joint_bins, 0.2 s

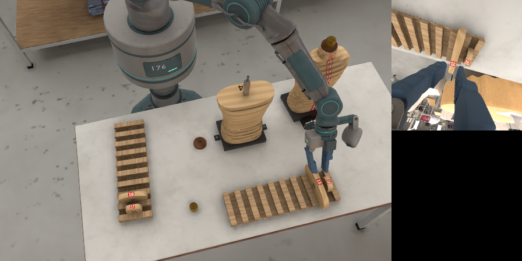R joints -37 71 62 138 -31 -105, 715 409 137, 49 -5 -87, 9 100 -1, 23. Torso joints 262. Base. Camera 1059 -86 1283, -47 10 -88, 29 96 -5

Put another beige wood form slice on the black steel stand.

129 131 123 133 127 120 66 128 128 128 128
